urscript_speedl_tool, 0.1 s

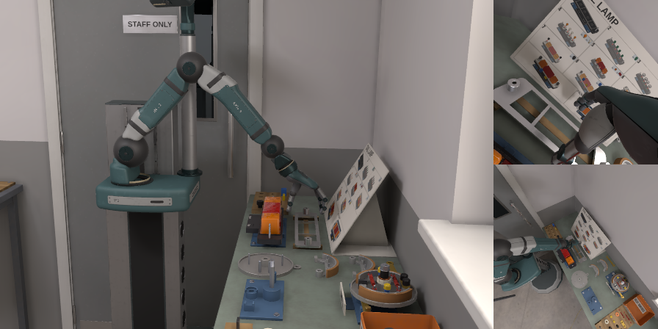R 197 562 1741, -1 100 -2, 100 1 -8, 92, tips 15 -6 124, 24 100 125, 7 100 125. Base. Camera 627, 0 23 97, 100 -1 0

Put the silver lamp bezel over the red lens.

speedl(in_tool([-0.002, 0.011, 0.067, 0.00, 0.00, 0.00]), a=5)
rq_move(11)
set_thumb([0.000, 0.000, 0.000])
set_index([0.000, 0.000, 0.000])
set_middle([0.000, 0.000, 0.000])
set_base([0.000, 0.000, 0.00])
